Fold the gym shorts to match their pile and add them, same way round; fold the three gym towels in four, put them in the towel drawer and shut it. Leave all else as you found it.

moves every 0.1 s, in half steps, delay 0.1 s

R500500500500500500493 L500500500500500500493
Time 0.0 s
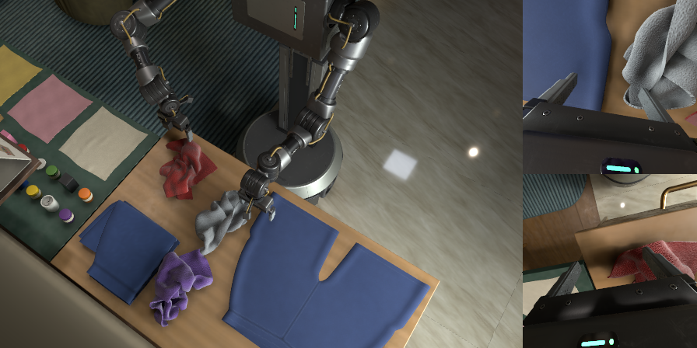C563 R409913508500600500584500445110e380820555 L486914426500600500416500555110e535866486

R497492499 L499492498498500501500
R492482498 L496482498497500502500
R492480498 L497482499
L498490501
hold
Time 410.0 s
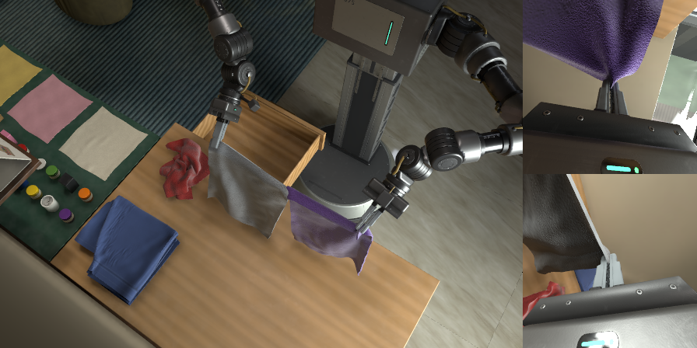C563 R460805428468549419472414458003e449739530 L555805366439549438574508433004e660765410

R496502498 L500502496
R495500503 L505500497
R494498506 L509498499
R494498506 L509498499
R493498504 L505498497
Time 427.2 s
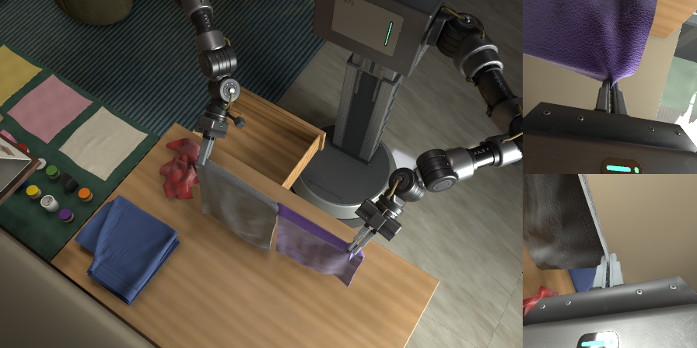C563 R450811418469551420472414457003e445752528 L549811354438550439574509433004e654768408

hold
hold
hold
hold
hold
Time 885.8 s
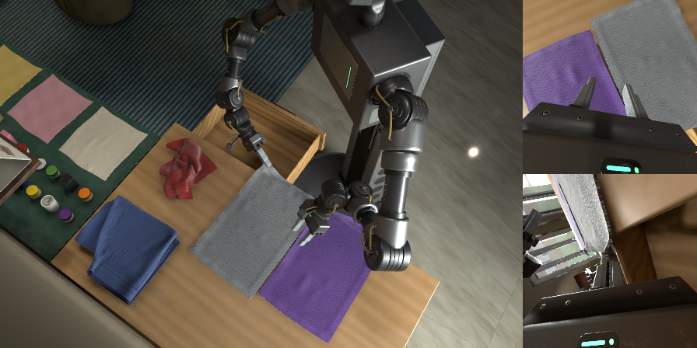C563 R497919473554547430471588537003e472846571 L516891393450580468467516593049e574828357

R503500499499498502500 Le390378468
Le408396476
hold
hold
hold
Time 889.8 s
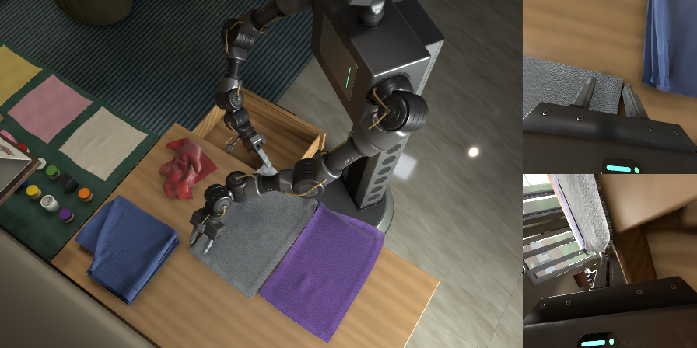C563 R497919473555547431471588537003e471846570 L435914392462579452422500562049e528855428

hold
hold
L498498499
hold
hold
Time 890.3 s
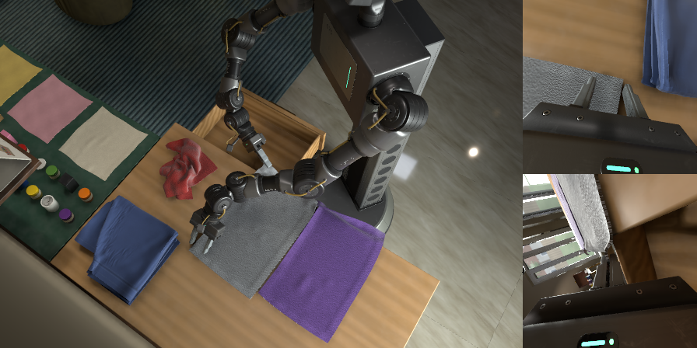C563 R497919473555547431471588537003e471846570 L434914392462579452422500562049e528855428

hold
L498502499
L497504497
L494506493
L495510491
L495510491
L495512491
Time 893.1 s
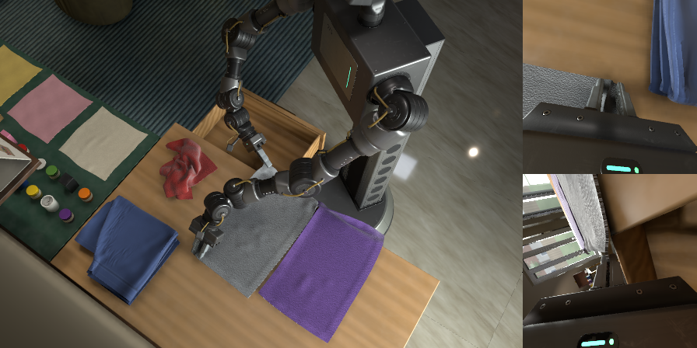C563 R497919473555547431471588537003e471846570 L433919388461578451422500562018e525852427

L507510494501500498494
L509508495
L509508495501500498496
L509510493
L507508494501500498495
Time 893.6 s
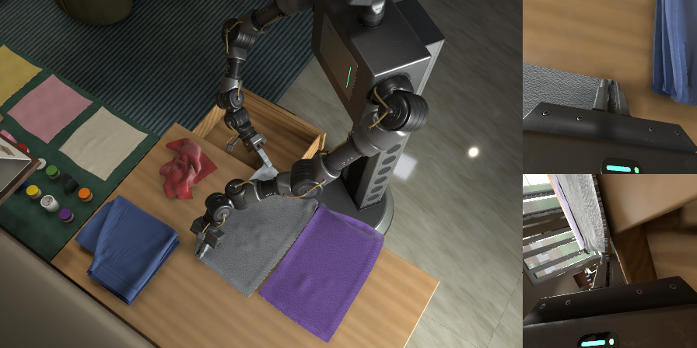C563 R497919473555547431471588537003e471846570 L434920387461578452422500562008e527853426

L507508494
hold
hold
R501494498501500503500 L503502497
R503486499503500503500 L503496497
R506478501504500506500 L504486495502502501500
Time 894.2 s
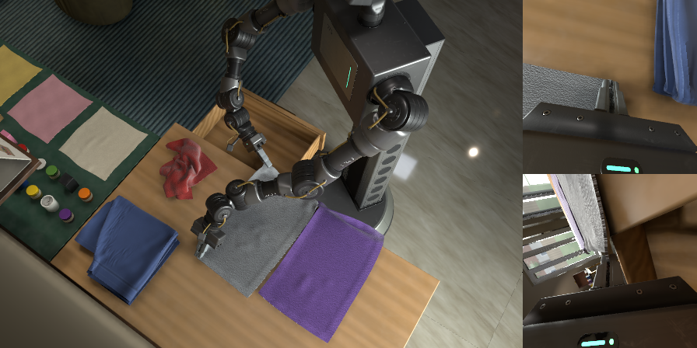C563 R497918473554548431470588538003e471846571 L435919387461579452422500562004e527854426

R509472499506500507500 L504476495
R512468497507500509500 L504470495501502503500
R516466494507498509500 L505470493501502503500
R516466489509498510500 L508472491503502503500
R517466486509500510500 L513474490503504503500
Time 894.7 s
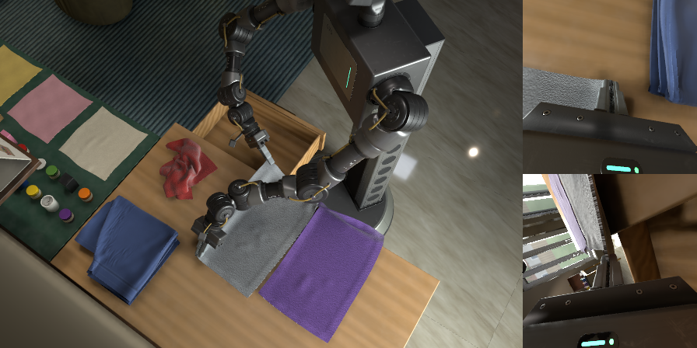C563 R500910472551556434464583542003e468842573 L436913385459579454423498564004e532857423

R520470485508500512500 L516476487503504503500
R520470485508500512500 L517478486501504503500
R522472483510498513500 L517480486501502503500
R522474483510500513500 L517480486503502503500
R524476480510500513500 L520482485503504503500
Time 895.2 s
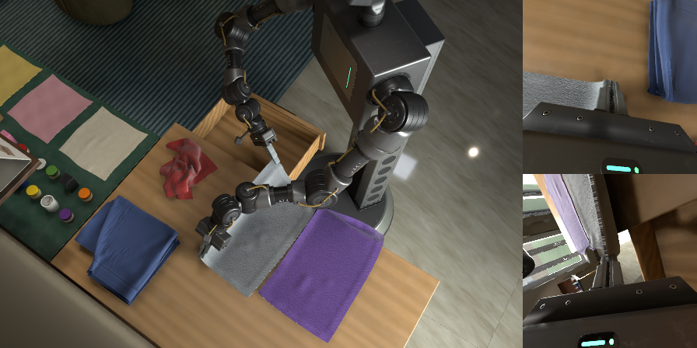C563 R506902467543567439455574550003e465839568 L441907382456579457425494566004e539861420

R526476481510500511500 L520482485503504503500
R527478479512498514500 L522486483503504503500
R527482479512500514500 L521486483502504505500
R529486478510500513500 L522490483
R529488478510500513500 L523492482503502503500
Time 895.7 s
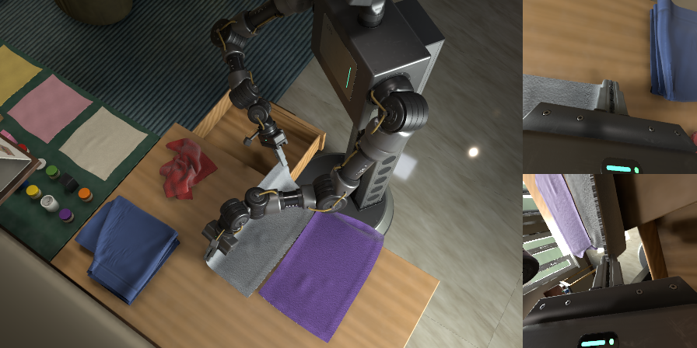C563 R512897462536576445448565555003e463837556 L446903378452578460427490568004e547865418

R529492478510500513500 L523494482503504503500
R530494476512500514500 L524496480503504503500
R532498477512500512500 L526498481503504503500
R532502477510500511500 L526502481503504503500
R530506476510500513500 L525506482503502503500e524510504
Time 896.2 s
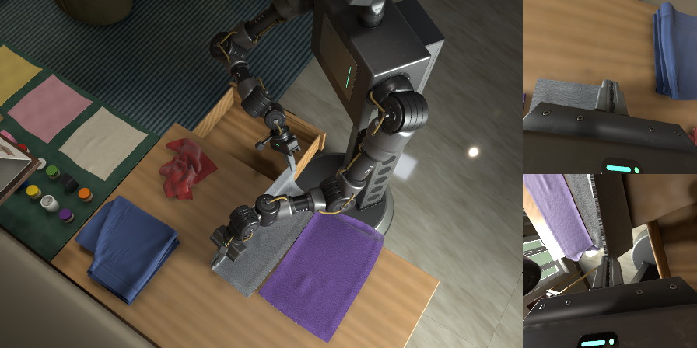C563 R520896456527584453441553561003e465835538 L452902373449578463430487570004e553868419

R530510476510500513500 L523508482503502503500e523510503
R531512479509500510500 L523508482503504503500
R529514478507500509500 L523512482
R528520480507498509500 L522516483501502503500
R526524481508500508500 L522518485501502503500
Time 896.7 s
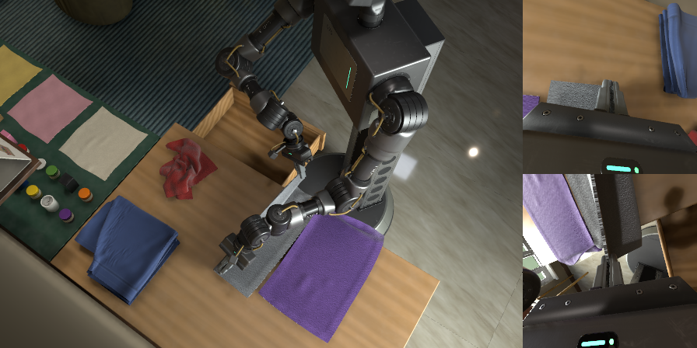C563 R527899450519589459437543564003e471835522 L458904368446577466432484571004e558870420

R525526482506500507500 L519522486501502503500
R525528482504500506500 L517522486501502503500
R523530482504500506500 L519524486
R521530483505500504500 L519524486501502503500
R522532485503500503500 L516524487
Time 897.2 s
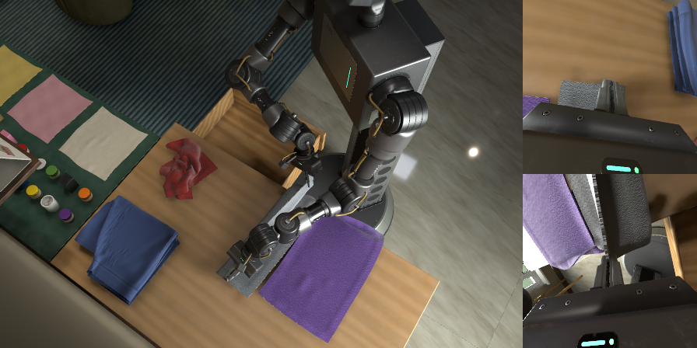C563 R534906445514592463434537566003e480838513 L463910364445577468433482572004e561871422

R519534486503500503500 L516524489
R516532487501500503500 L513524490
R513530490 L512524492
R509522493 L509518493
R506516496 L506514496
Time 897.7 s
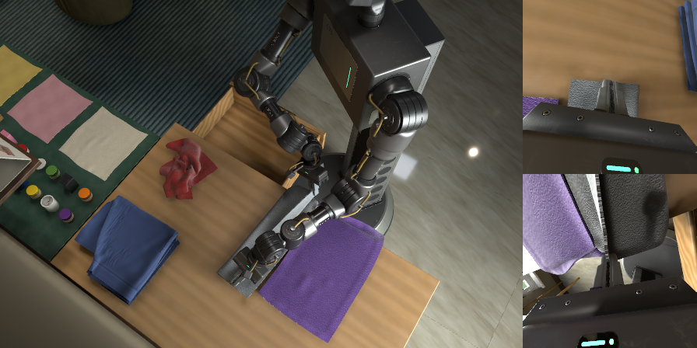C563 R538915441513593465434534566003e485841510 L467916361444576468433481572004e563871421

R503510499
hold
R500500500 L500502500
hold
hold
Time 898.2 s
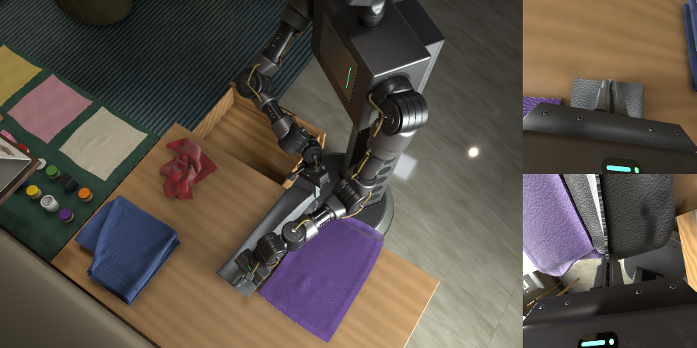C563 R539916441513593464434535566003e486842510 L467918361444576468433481572004e563871421

hold
hold
R498500499
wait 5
R503500499 L503500499
R503500497 L503500497
R503500497 L503502497
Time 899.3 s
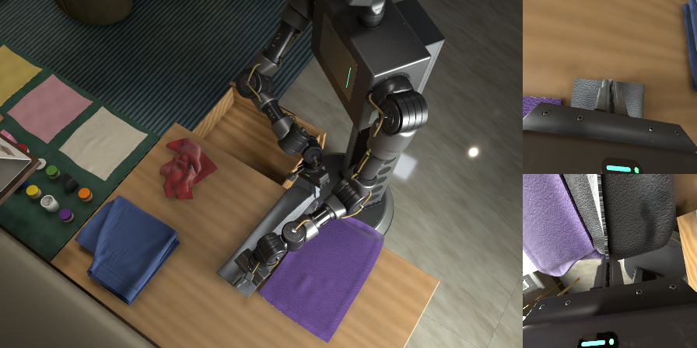C563 R539916440513593464434535566003e486842510 L468918361444576468433481572004e563871421

R503500497 L503502497
L503500497
R503500499 L503500497
hold
hold
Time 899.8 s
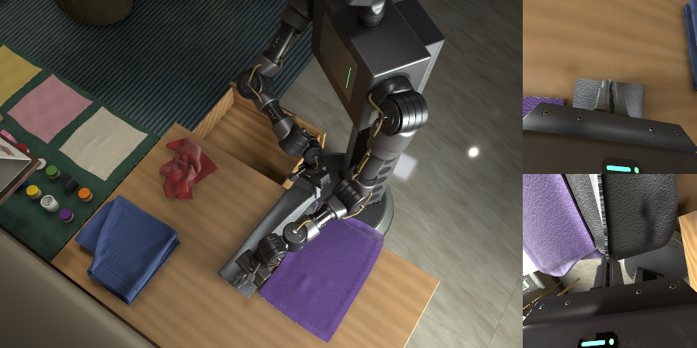C563 R539916440513593464434535566003e487842510 L468918360444576468433481572004e563872421

hold
R500500500500500500513 L500500500500500500512
hold
hold
hold
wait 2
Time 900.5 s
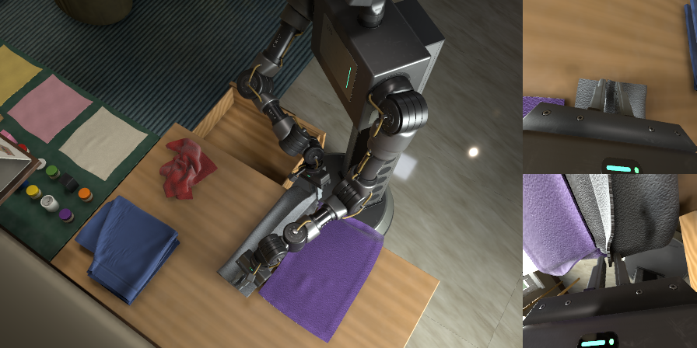C563 R539916440513593464434535566016e487842510 L468918360444576468433481572016e563872421

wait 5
R500498500500500500504 L500500500500500500504
R503494499 L503496499
R504490500500500500508 L505490498500500500511
R508484501 L510484498
R510480502500500500503 L512478498500500500505
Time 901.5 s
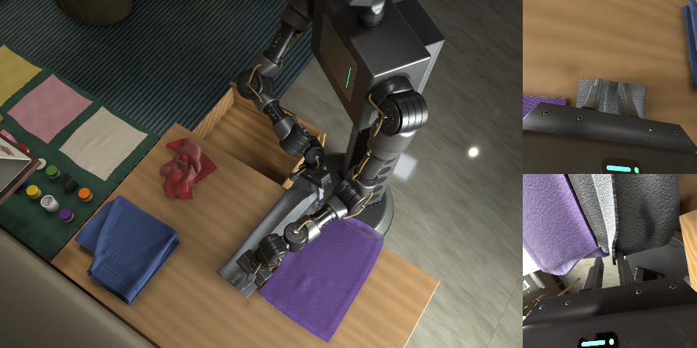C563 R540914440513593464434535566024e487841509 L469916360444576468433481572027e564872421

R509474504 L516474498
R507472505500500500503 L517472496500500500505
R508472508 L517472496
R507474509 L516472498
R506474511 L516470498
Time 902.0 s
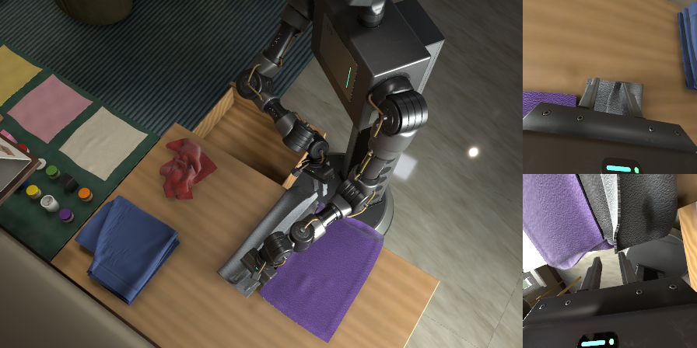C563 R542907441513592464434535566030e486839507 L473909359444576468433481572037e566873422

R506474511500500500503 L515470500500500500504
R503474512 L514470502
R503476512 L514470504
R503478512 L512470503
R502482512 L510474502500500500503
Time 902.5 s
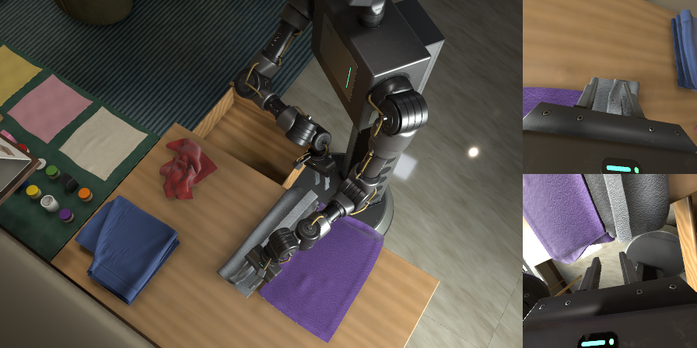C563 R543901445513592464434535566033e485837506 L477901359444576468433481572041e567873425

R500486511 L507480503
R501490509500500500503 L504486502
L501492503
hold
hold
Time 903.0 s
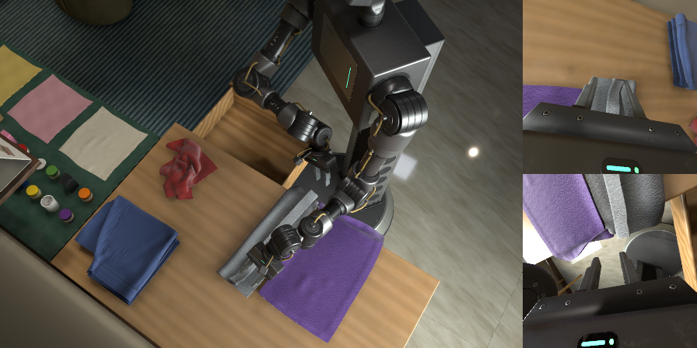C563 R544899446513592464434535566036e484836506 L478898360444576468433481572044e566873426

hold
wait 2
R497498503 L496498498498496495500
R491496505 L494498499498492490500
R485494509e482482501 L491500501496490485500
R480492511e475476502 L488502503493488480503
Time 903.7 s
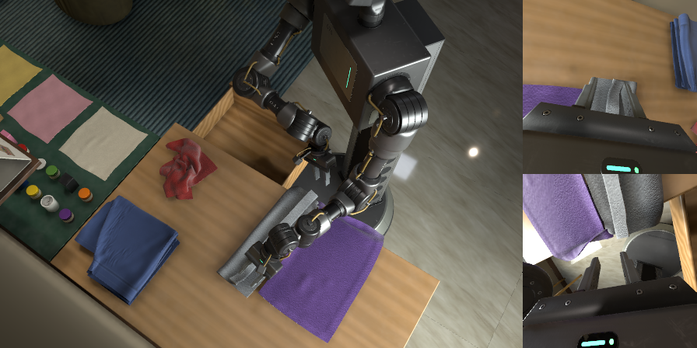C563 R542898447513592464434535566036e482835507 L477898360450579464429487569044e569872419

R473492512 L485502504491484475500
R470492513500500500503 L485502504490482472500
R465492515 L484502506488480471500
R462490517500500500504 L486502507488480471503
R461492516 L485500509490482472500
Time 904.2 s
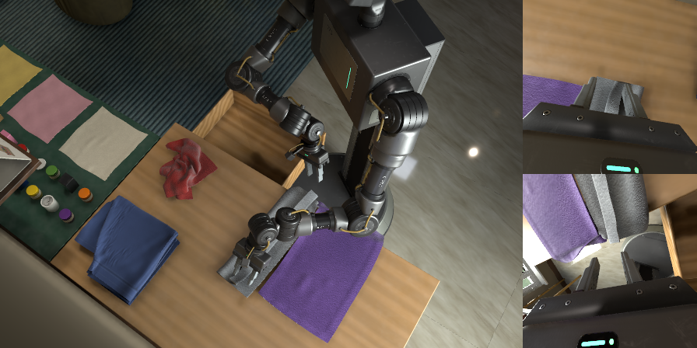C563 R535896450512592464434535567040e475831511 L474898361474584452419508558050e562861394

R461492516 L483500508492484473500
R458492517 L483502510493486475500
R456494516 L483506510492488477500
R453494517 L481512509493490480500
R449494517500500500503 L480518511493490482500
